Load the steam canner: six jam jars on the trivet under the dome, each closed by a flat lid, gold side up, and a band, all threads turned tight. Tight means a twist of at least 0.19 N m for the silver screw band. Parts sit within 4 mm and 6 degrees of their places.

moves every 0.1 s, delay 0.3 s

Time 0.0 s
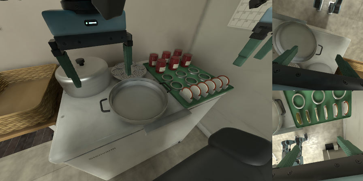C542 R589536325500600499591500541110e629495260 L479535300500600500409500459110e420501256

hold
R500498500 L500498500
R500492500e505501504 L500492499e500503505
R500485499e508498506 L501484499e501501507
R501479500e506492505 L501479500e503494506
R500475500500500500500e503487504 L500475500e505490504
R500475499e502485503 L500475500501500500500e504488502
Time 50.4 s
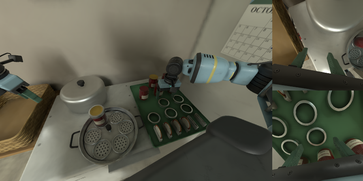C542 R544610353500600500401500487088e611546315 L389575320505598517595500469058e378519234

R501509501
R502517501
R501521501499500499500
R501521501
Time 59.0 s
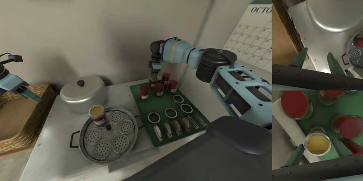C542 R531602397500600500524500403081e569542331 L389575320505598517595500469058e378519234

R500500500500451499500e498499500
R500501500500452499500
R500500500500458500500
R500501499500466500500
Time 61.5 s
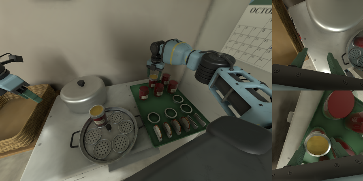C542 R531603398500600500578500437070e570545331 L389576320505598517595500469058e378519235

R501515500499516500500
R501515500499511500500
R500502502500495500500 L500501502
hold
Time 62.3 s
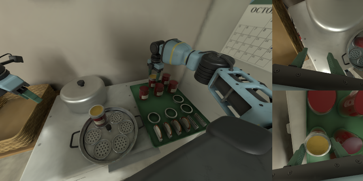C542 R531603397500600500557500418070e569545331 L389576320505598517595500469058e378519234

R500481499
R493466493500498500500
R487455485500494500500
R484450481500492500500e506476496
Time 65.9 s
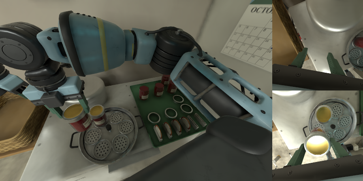C542 R447572298500600500597500526070e522525318 L389576320505598517595500469058e378519234

R501539500
R500537500e500517503
R500528499e499511501
R500518499
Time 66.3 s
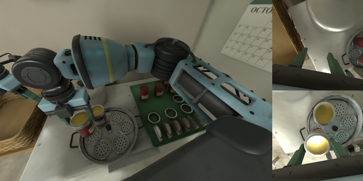C542 R448587298500600500597500526070e522534320 L389576320505598517595500469058e378519234

R500511500
R500508500
R500503500
hold
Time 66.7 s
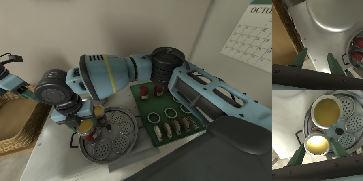C542 R448597298500600500597500526070e522538321 L389576320505598517595500469058e378519235

hold
R500499500500500500500
hold
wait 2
R500500500500500500514
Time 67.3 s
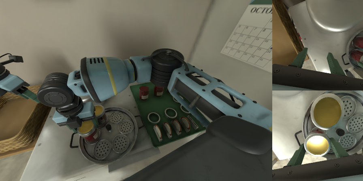C542 R448598298500600500597500526070e522539321 L389576320505598517595500469058e378519235

hold
hold
hold
hold
R500493500
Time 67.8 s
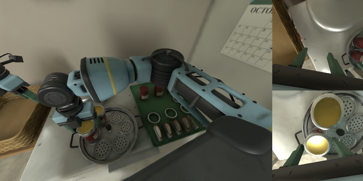C542 R448598298500600500597500526084e522539321 L389576320505598517595500469058e378519235

R501483500500500500496
R508476504501498500500
R518474510502496500500
R533483518504490502500
R547496527507483503500e551494518
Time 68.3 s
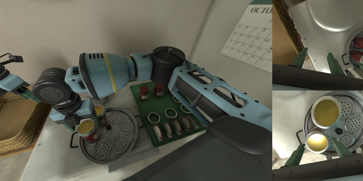C542 R449591299500600501596500527080e523536321 L389576320505598517595500469058e378519235

R553505530508480503500e559499517
R553508530508480504500e564503513
R553509527508478505500e569507508
R554508524508477506500e574509501
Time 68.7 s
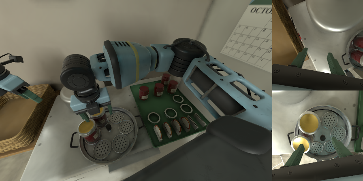C542 R468588309495599509588500548080e544533328 L389576320505598517595500469058e378519235

R555509518508476507500
R556508514507475508500
R556508508506475508500
R555508502506475509500
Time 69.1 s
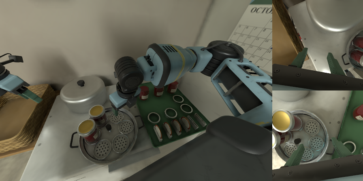C542 R491592320480597517566501575080e577537329 L389576320505598517595500469058e378519235

R554507497505476509500
R553507493504477509500
R551507491503478509500
R549507491502480508500
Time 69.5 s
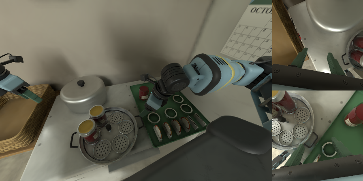C542 R516595321461591513533501594080e614545312 L389576320505598517595500469058e378519235

R547507491501482507500
R547509492500483507500e527502446
R548511494500483507500
R550513496500484506500
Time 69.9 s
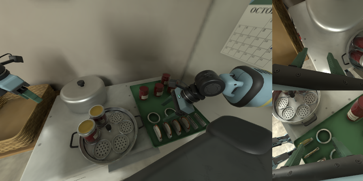C542 R537598317447584501503500600080e636546284 L389576320505598517595500469058e378519235

R553516498500485505500
R545516500499487505500e505503480
R531512501499491503500
R516507502
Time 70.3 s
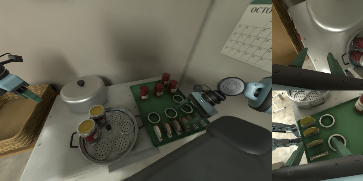C542 R560604315439579487479500598080e643546265 L389576320505598517595500469058e378519235

R506503501500499500500
hold
hold
R499501500
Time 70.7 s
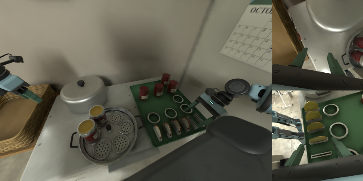C542 R568607315438576481472500596080e644548263 L389576320505598517595500469058e378519235

R494507499
R489512497
R487514496
R488513497
R491512498
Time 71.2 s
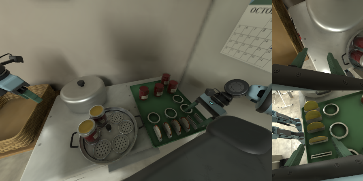C542 R567610315438576481472500596080e643548265 L389576320505598517595500469058e378519235

R492509498
R495505498
hold
hold
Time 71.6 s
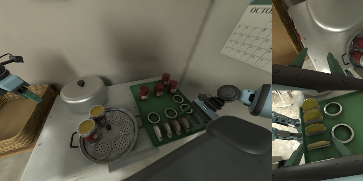C542 R562615314438576481471500596080e642547268 L389576320505598517595500469058e378519235

R501500500500500500481
hold
hold
hold
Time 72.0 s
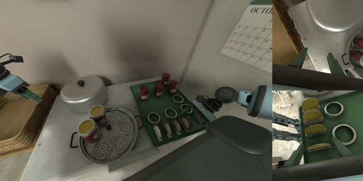C542 R561616313438576481472500596080e642547268 L389576320505598517595500469058e378519235

hold
hold
R500491501
R500481501
R500472501501499498500
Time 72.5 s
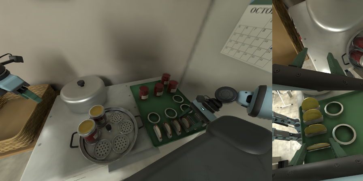C542 R561616313438576481472500596065e642547268 L389576320505598517595500469058e378519235

R499469505501496496500
R498476520504490488500
R497486535508484479500
R497493543513480473500
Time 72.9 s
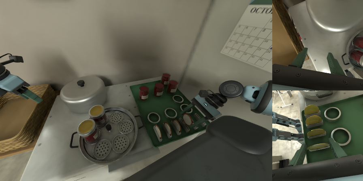C542 R561605315441579481469500595065e643547267 L389576320505598517595500469058e378519235

R498497545517477471500
R499498547521476471500
R499498549524476473500e469495543
R497497550526476475500
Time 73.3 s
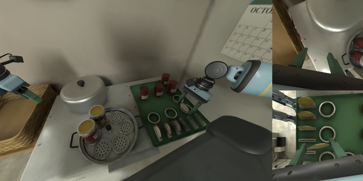C542 R561601331479597485443500582065e632546291 L389576320505599516595500469058e378519235

R496495552529476477500
R494494553531475480500
R492493555531475483500
R490493555530477487500
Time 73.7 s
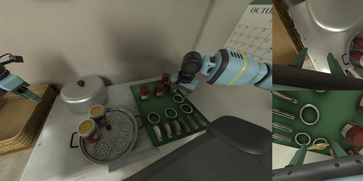C542 R559599354516596524417500556065e620545307 L389576320505598517595500469058e378519235

R490493553527480491500e495504504
R492495540519486495500e498501502
R494497525511492497500
R497499511505496498500
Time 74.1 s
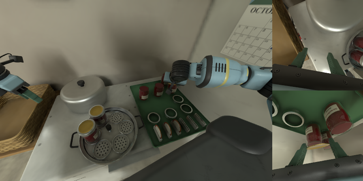C542 R555596378517572567403500525065e616546311 L389576320505598517595500469058e378519235

R500500503
hold
hold
hold
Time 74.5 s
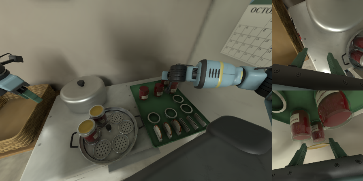C542 R553594384514564575402500518065e615547312 L389576320505598517595500469058e378519235

hold
R501501507
R503502515
R505504525
R506506533
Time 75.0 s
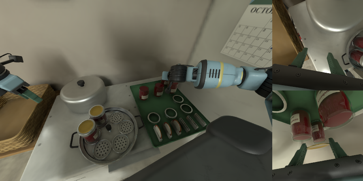C542 R554595385514564575402500518065e615547312 L389576320505598517595500469058e378519235

R506507535
R505508530500500501500
R504509521
R503509512
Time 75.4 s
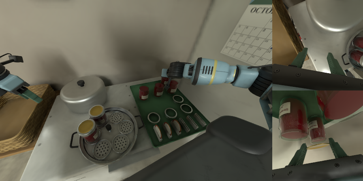C542 R556597398514565575402500518065e611548315 L389576320505598517595500469058e378519235

R501509505
R500509502
R500506501
hold
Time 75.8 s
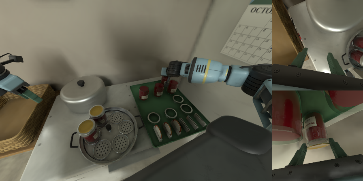C542 R557601405513565575402500518065e609549316 L389576320505598517595500469058e378519235

hold
R501501500499500499514
hold
R500500500500500500500
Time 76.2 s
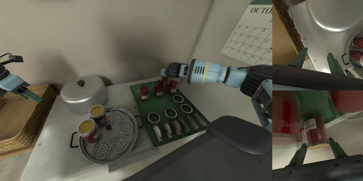C542 R557603405513564575402499518065e608550317 L389576320505598517595500469058e378519235

hold
R500494500
R500485500
R499479490495501501509
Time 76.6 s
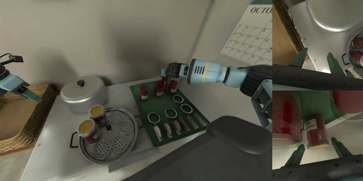C542 R557603405514565575402500518079e608550317 L389576320505598517595500469058e378519235

R497476472486503503500e506484496
R499481455478505505500e508483494
R504494443473506506500e514489489
R514505440471507507500e517496486
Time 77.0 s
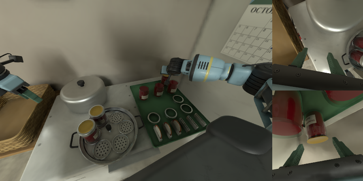C542 R557595400514572568402500520088e610545315 L389576320505598517595500469058e378519234

R527512444471507508500e522500481
R530522452472507509500
R523537459473506509500
R513539471479505508500
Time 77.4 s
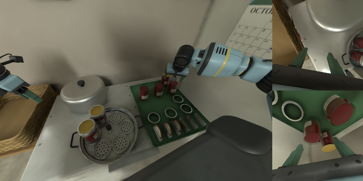C542 R563595375510594532404500530088e618543309 L389576320505598517595500469058e378519235

R507531483487503505500
R503518491494502502500
R501507496
hold
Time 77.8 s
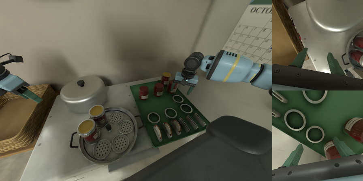C542 R570609362500600502407500536088e622546305 L389576320505598517595500469058e378519235

hold
R501509501
R502517502
R502521501
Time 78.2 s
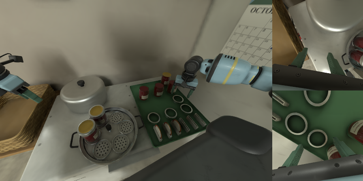C542 R570611361500600500407500537088e622547305 L389576320505598517595500469058e378519235

R501520501
R500518501
R500515500
R500509500
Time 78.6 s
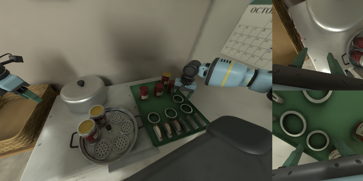C542 R571620361500600500407500537088e622549305 L389576320505598517595500469058e378519235

hold
hold
R500499500500500500460
R500499500500500500460
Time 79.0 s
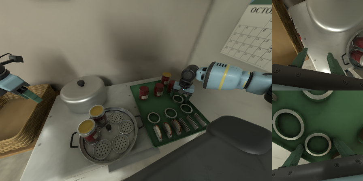C542 R571624361500600500407500537088e621550306 L389576320505598517595500469058e378519235

R500500500500500500460
R500500500500500500460
R500500500500500500490
R500500500500500500490
R500500500500500500490
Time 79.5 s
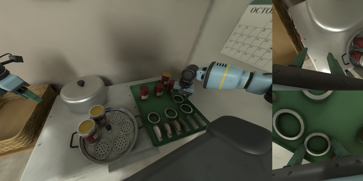C542 R571623361500600500407500537071e621550306 L389576320505598517595500469058e378519235

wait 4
R500491500
R500480500500499500500
R500464500500498500500e504489496
R500450500499498500500e504486496
R499443501499497500500e501487499
R498446505500496500500e496490504
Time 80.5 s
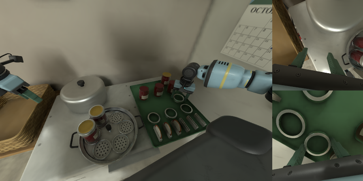C542 R571617361500600500407500536071e622548305 L389576320505598517595500469058e378519235

R491460522500495500500e483489517
R483477539499495500500e468490530
R478491550500496499500e457493536
R477498553501496499500e452495534
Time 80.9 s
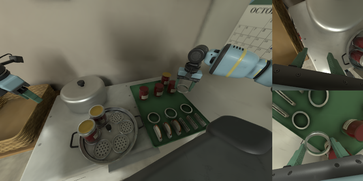C542 R570594364499600500405499531071e620543308 L389576320505598517595500469058e378519235

R478502550501496500500e450497530
R481508545501497500500e450501525
R487513533501498500500
R493517517
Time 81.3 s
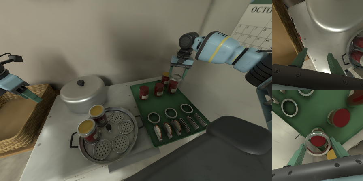C542 R561590385500600499403500525071e599540322 L389576320505598517595500469058e378519235

R498515506501499500500
R500506502
hold
hold
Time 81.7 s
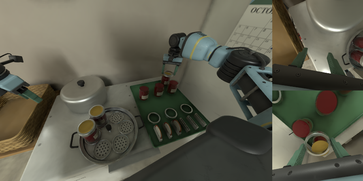C542 R556595396500600499402500522071e588542327 L389576320505598517595500469058e378519235

R502501508
R504501516
R503503519
R503505518
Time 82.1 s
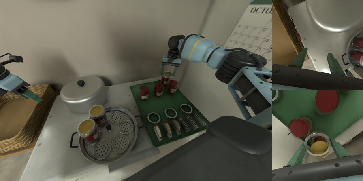C542 R556596397500600500402500521071e586542327 L389576320505598517595500469058e378519235

R502508512
R501510505
R501511501
R500510500500504500500
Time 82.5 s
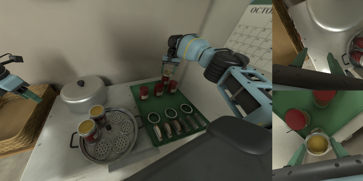C542 R557597405499600499402499522071e574544330 L389576320505598517595500469058e378519235

R500507500500525500500
R500505499500546500500
R500506499500555500500
R500506499499558501500e501500501
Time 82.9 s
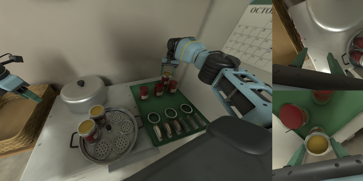C542 R557601406500600500404500529071e573546330 L389576320505598517595500469058e378519235

R500506499499558501500e501499500
R500506499499558500500e501501500
R500506499499558501500e502502500
R500506499499558501500
